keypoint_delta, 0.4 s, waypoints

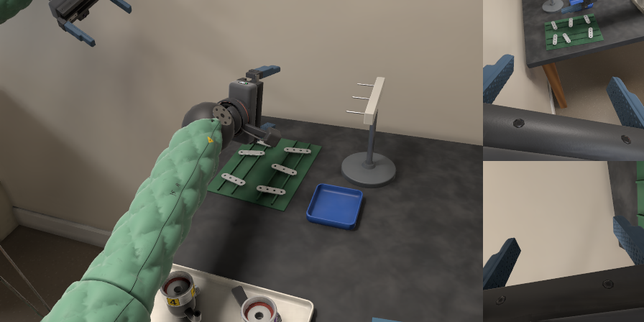R 24 452 818, 54 22 81, -12 97 -19, 110. L -325 340 1011, 77 46 -44, -60 32 -73, 110. Camera 606, -5 59 80, 100 8 0

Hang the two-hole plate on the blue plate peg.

R449524607500625506463571402 L500500500500500500500499500
